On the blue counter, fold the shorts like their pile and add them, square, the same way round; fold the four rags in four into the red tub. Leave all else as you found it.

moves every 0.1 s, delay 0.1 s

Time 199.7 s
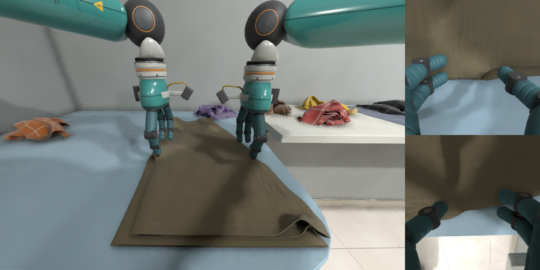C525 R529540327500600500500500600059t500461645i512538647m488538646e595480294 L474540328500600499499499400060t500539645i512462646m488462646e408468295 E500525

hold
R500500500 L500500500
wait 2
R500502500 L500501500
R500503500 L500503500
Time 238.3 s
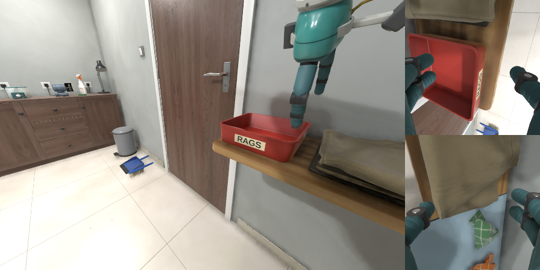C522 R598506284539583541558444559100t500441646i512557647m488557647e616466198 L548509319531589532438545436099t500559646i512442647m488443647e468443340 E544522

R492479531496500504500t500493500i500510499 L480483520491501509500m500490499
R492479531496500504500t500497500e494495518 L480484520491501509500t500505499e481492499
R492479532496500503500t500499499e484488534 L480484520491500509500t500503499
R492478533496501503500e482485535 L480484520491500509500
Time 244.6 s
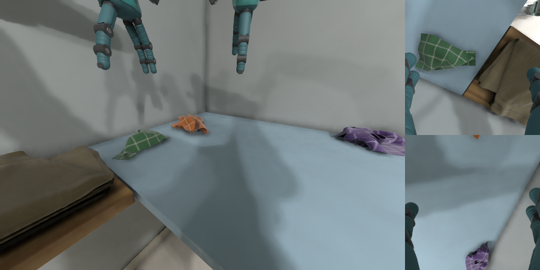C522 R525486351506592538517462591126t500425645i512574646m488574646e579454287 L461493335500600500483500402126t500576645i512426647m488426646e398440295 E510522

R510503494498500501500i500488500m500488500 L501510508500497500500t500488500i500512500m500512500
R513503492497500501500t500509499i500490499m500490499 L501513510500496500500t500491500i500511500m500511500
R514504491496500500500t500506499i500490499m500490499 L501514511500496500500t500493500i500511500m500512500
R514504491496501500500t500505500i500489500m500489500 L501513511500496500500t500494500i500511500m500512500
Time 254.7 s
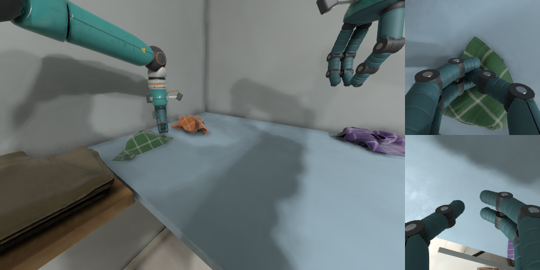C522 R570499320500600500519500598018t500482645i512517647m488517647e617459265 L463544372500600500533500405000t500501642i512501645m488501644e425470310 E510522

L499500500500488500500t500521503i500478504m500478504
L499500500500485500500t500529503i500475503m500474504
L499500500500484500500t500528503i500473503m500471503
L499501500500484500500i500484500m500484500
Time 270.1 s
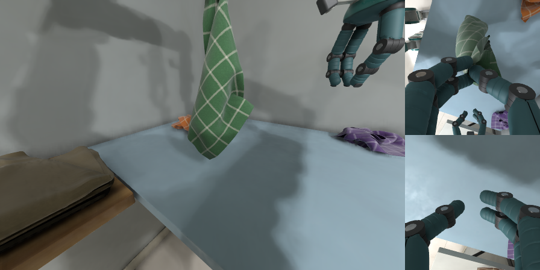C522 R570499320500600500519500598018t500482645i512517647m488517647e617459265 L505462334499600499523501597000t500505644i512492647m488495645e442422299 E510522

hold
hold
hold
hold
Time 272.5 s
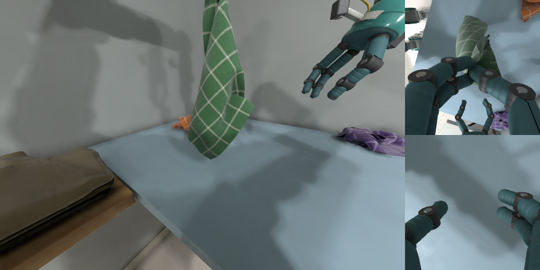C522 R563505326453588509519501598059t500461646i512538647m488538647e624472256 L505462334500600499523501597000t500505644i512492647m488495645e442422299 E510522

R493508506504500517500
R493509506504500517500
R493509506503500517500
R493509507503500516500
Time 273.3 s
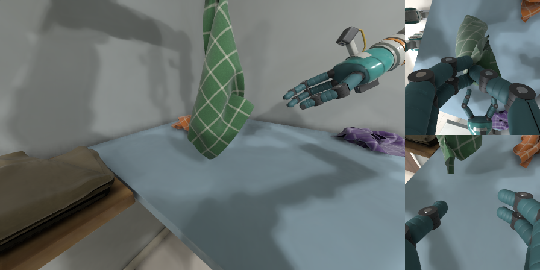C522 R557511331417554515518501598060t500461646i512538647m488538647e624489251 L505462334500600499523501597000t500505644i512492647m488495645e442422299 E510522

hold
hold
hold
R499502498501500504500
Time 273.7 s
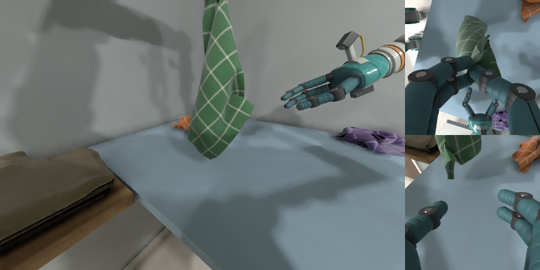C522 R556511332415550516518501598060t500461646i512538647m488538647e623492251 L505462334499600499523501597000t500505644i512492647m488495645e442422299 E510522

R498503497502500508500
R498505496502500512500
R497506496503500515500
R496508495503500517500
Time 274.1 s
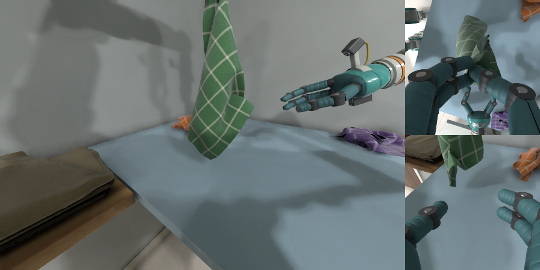C522 R555513331409537517518500598060t500461646i512538647m488538647e623497248 L505462334500600499523501597000t500505644i512492647m488495645e442422299 E510522

R496507495503500517500
R496507494503500517500
R497507495503500516500
R497506496503500513500
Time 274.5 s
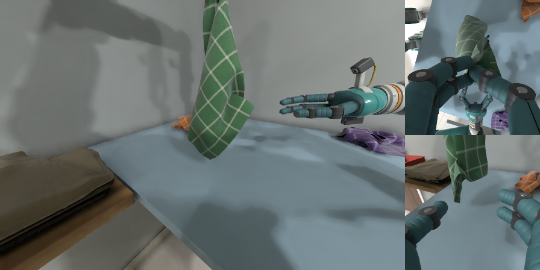C522 R553516328402512518518500598060t500461646i512538647m488538647e619509244 L505462334500600499523501597000t500505644i512492647m488495645e442422299 E510522

R497504497502500509500
R499502498501500505500
hold
hold
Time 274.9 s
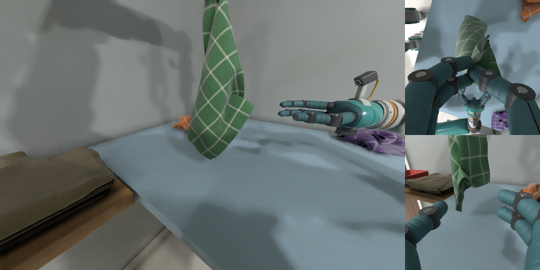C522 R553517327402500518518499598060t500461646i512538647m488538647e615516242 L505462334500600499523501597000t500505644i512492647m488495645e442422299 E510522

hold
L500500500500503500500
L500500500500506500500
L500500500500509500500
L500500500500512500500e500499499
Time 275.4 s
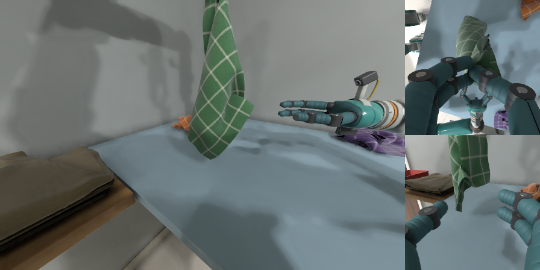C522 R553517327402500518518500598060t500461646i512538647m488538647e615516242 L505462334499600499527501596000t500505644i512492647m488495645e442422300 E510522

L500500500500513500500
L500500500500513500500
L500500500500513500500
L500500500500513500500
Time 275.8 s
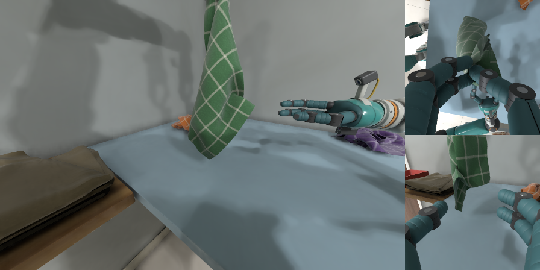C522 R553516327402500518518500598060t500461646i512538647m488538647e615516242 L505462334499600499545501589000t500505644i512492647m488495645e442422300 E510522

L500500500500513500500
L500500500500513500500
L500500500500513500500
L500500500501513499500
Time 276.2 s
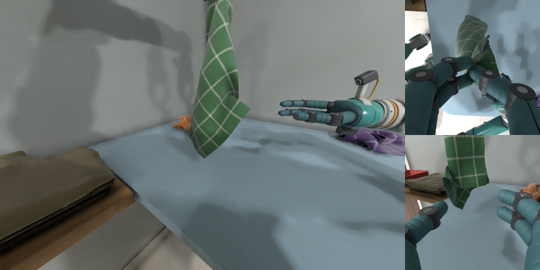C522 R553516327402500518518500598060t500461646i512538647m488538647e615516242 L505462334499600499562501578000t500505644i512492647m488495645e442423300 E510522

L500500500501512499500
L500500500500512500500
L500500500500513500500
L500500500500513500500
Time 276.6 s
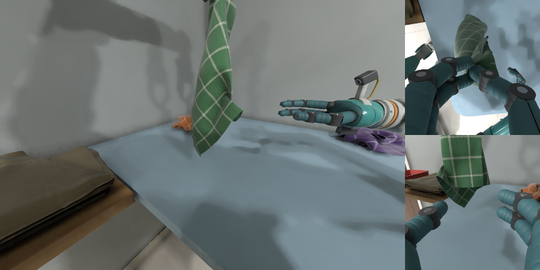C522 R553516327402500518518500598060t500461646i512538647m488538647e616516242 L505462334500600500576500565000t500505644i512492647m488495645e442424301 E510522

L500500500500513500500
L500500500500513500500
L500500500500513500500
L500500500500513500500
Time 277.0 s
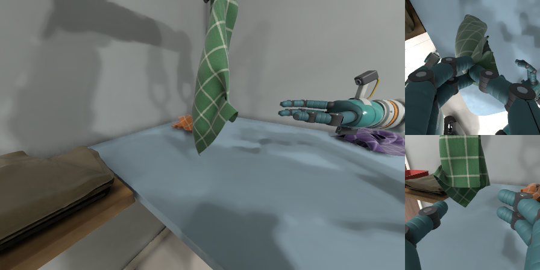C522 R553516327402500518518500598060t500461646i512538647m488538647e616516242 L505462334500600500589500546000t500505644i512492647m488495645e442425301 E510522

L500500500500513500500
L500499500500513500500
L500500500500513500500
L500500500500513500500
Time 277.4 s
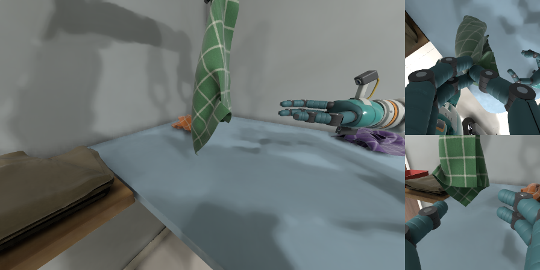C522 R553516327402500518518500598060t500461646i512538647m488538647e615516242 L505462334500600500596500529000t500505644i512492647m488495645e442426302 E510522

L500500500500513500500
L500500500501512500500
L500500500501510500500
L500500500500507500500
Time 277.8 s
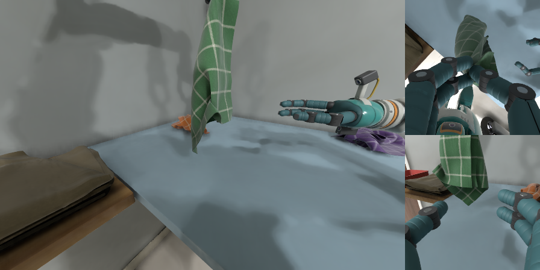C522 R553516327402500518518500598060t500461646i512538647m488538647e615516242 L505462334500600500600500510000t500505644i512492647m488495645e442427302 E510522

hold
L500500500500501500500
hold
hold
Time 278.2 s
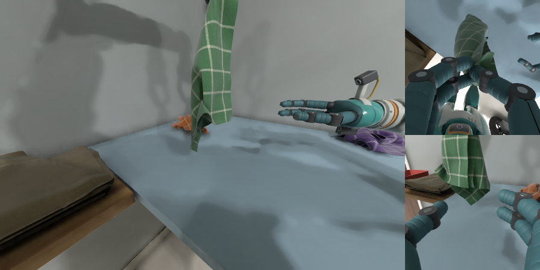C522 R553516327402500518518500598060t500461646i512538647m488538647e615516242 L505462334500600500600500503000t500505644i512492647m488495645e442427302 E510522

hold
hold
hold
hold
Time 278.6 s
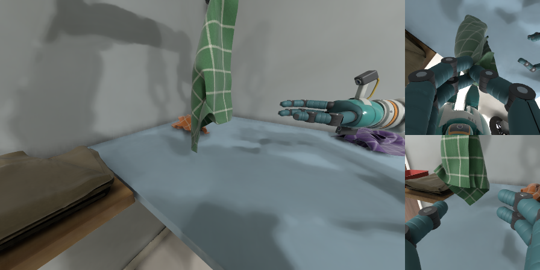C522 R553516327402500518518500598060t500461646i512538647m488538647e615516242 L505462334500600500600500503000t500505644i512492647m488495645e442427302 E510522

hold
hold
hold
hold
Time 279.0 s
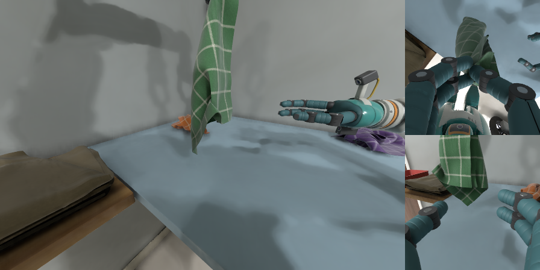C522 R553516327402500518518500598060t500461646i512538647m488538647e615516242 L505462334500600500600500503000t500505644i512492647m488495645e442427302 E510522

R497500501500499500500t500505500i500495500m500495500 L500500500500502500500
R495500501500497500500t500512500i500488500m500488500e498496507 L500500500500504500500
R492501501500495500500t500508499i500494499m500494499 L500500500500506500500
R490501500500494500500t500502500i500498500m500498500 L500500500500508500500
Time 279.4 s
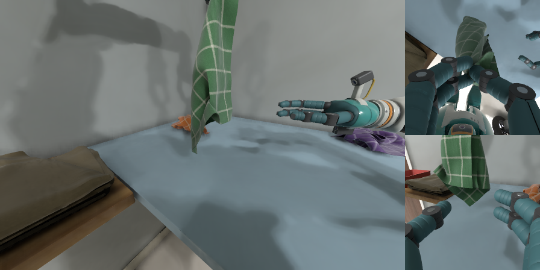C522 R551516328401500515515500599046t500468646i512531647m488531647e615516243 L505462334500600500600500499000t500505644i512492647m488495645e442427302 E510522

R489501501499494500500t500502500i500498500m500498500 L500500500500508500500
R490500501500494500500t500514497i500489498m500489498 L500500500500508500500e500498499
R490501501500494500500t500503500i500497500m500497500 L500500500500508500500
R489501501500494500500t500506499i500495499m500495499 L500500500500508499500e499495498
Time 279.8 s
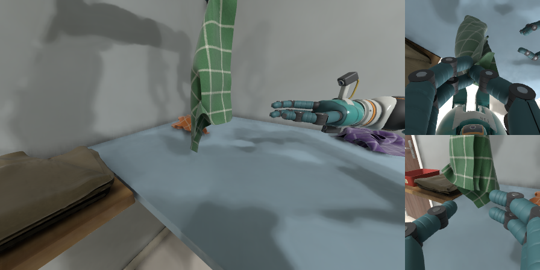C522 R547517328400500506506500600032t500476644i512525646m488525646e612515249 L505462334499600500599501487000t500505644i512492647m488495645e442427302 E510522

R489500501500493500500t500496501i500501501m500501501 L500500500500509499500
R489501501500493500500 L499499500500509500500
R489501501500494499500t500497501 L499500500500508500500e500497499
R490501501500494499500 L500500500500508500500
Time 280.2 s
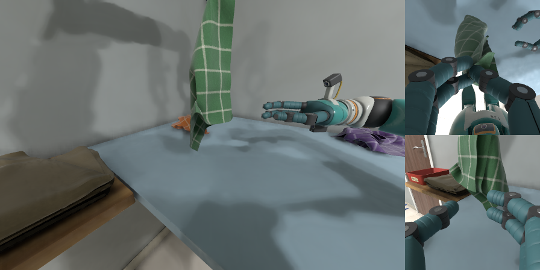C522 R542517328400500496496500600034t500474645i512525647m488525646e607514255 L505462334500600500596500473000t500505644i512492647m488495645e441426302 E510522

R490501501500494500500 L500500500500508500500
R489501501500494500500 L500501500500508500500
R489500501500494500500 L500500500500508500500
R490500501500494500500 L500499500500508500500
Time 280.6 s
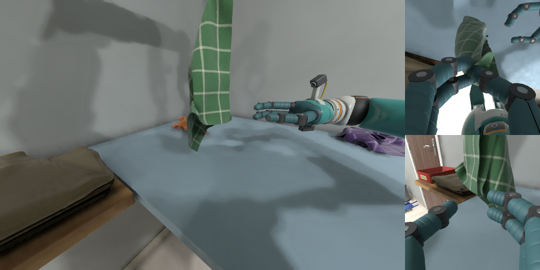C522 R537518328401500487487500599035t500473646i512525647m488525647e602513261 L505463334500600500592500462000t500505644i512492647m488495645e441426302 E510522

R490501501500494500500 L500500500500509500500
R490501501500494500500 L500500500500508500500
R491501501500495500500 L500500500500506500500
R494500500500496500500 L500500500500505500500
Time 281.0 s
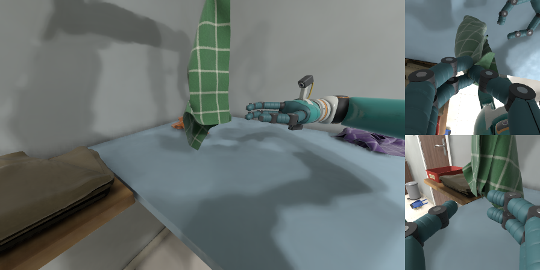C522 R533518328403500477477500597035t500473646i512525647m488525647e596511267 L505462334500600500587500451000t500505644i512492647m488495645e441426302 E510522

R497500500
hold
hold
hold
hold
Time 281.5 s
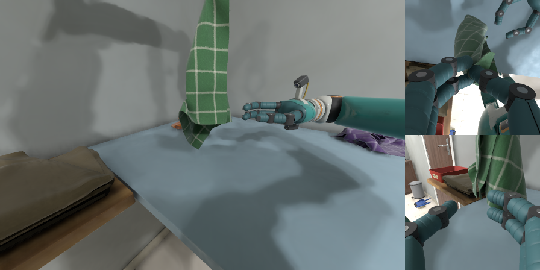C522 R531518328403500475475500597035t500473646i512525647m488525647e594510269 L505462334500600500585500448000t500505644i512492647m488495645e441426302 E510522

hold
hold
hold
hold
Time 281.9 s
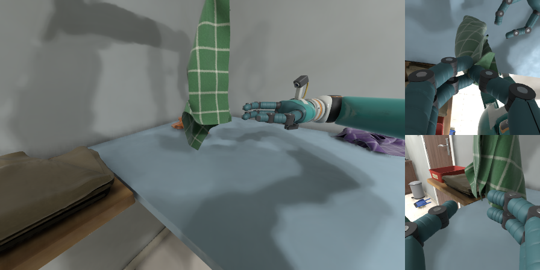C522 R531518328403500475475500597035t500473646i512525647m488525647e594510269 L505462334500600500585500448000t500505644i512492647m488495645e441426302 E510522

hold
hold
R499500498
R498500497
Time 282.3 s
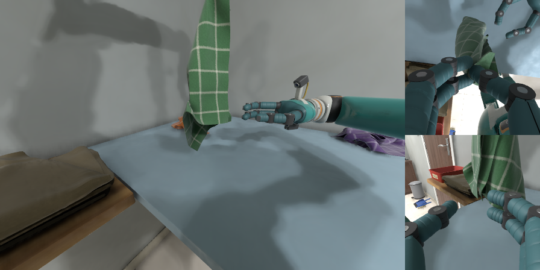C522 R531518328403500475475500597035t500473646i512525647m488525647e594510269 L505462334500600500585500448000t500505644i512492647m488495645e441426302 E510522

R497500495
R497499493
R497499492
R496499493
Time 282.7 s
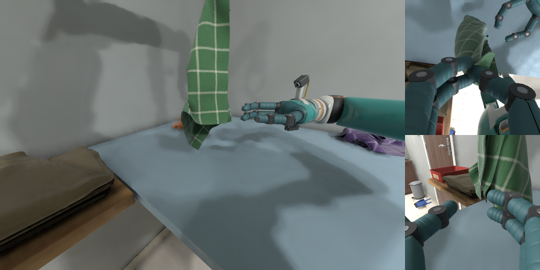C522 R530518326403500475475500597035t500473646i512525647m488525647e595512267 L505462334500600500585500448000t500505644i512492647m488495645e442426302 E510522

R496499493
R496499493
R495499494
R494500495e504501497
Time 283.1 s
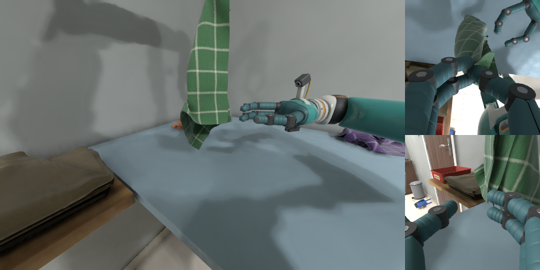C522 R528518323403500475475500597035t500473646i512525647m488525647e597514264 L505462334500600500585500448000t500505644i512492647m488495645e441426302 E510522

R493500497
R492500498
R492499498
R492500498
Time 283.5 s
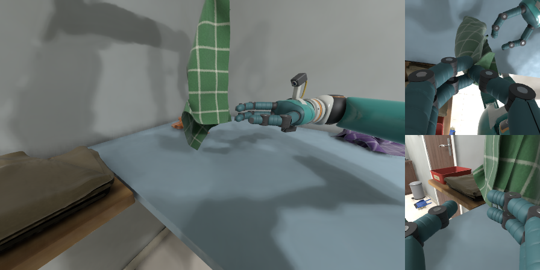C522 R525517321403500475475500597035t500473646i512525647m488525647e598514263 L505462334500600500585500448000t500505644i512492647m488495645e442426302 E510522

R493500501
R494500504
R495500506
R495501506
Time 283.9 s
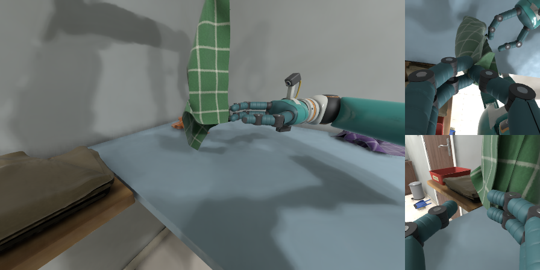C522 R522517322403500475475500597035t500473646i512525647m488525647e597515264 L505462334500600500585500448000t500505644i512492647m488495645e441426302 E510522

R494500505
R493499503
R492500501
R492501500
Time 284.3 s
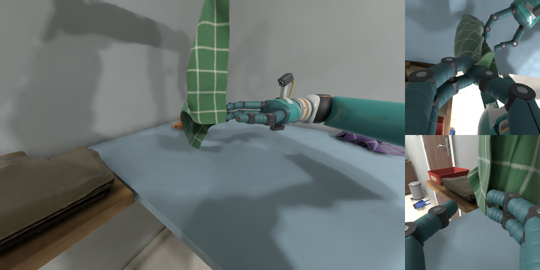C522 R519517324403500475475500597035t500473646i512525647m488525647e594514266 L505462334500600500585500448000t500505644i512492647m488495645e442426302 E510522

R494500499
R496500499
R498500500
hold
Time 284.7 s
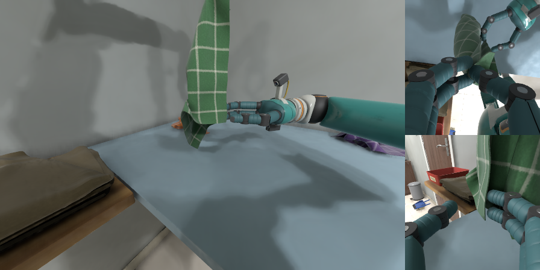C522 R517517324403500475475500597035t500473646i512525647m488525647e593515266 L505462334500600500585500448000t500505644i512492647m488495645e442426302 E510522

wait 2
R498500500t500505500i500495500m500495500
R497500501
R497500501t500505500i500495500m500495500
R497500501t500505500i500495500m500495500
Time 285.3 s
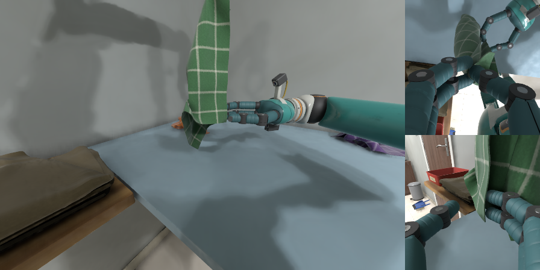C522 R516517324403500475475500597029t500477646i512522647m488522647e592515266 L505462334500600500585500448000t500505644i512492647m488495645e442426302 E510522

R498500502t500505500i500495500m500495500
R499500503t500505500i500495500m500495500
R499501503t500505500i500495500m500495500
R499500503t500505500i500495500m500495500
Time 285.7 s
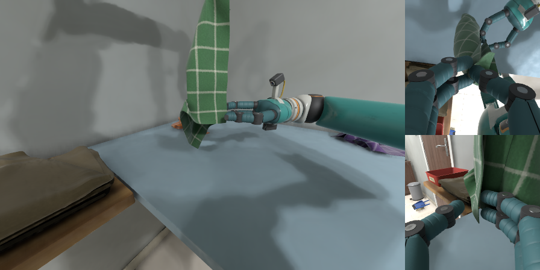C522 R515517325403500475475500597017t500482646i512517647m488517647e591515267 L505462334500600500585500448000t500505644i512492647m488495645e442426302 E510522

R499500503t500505500i500495500m500495500
R500500503t500505500i500495500m500495500
R500500502t500505500i500495500m500495500
Rt500505500i500495500m500495500
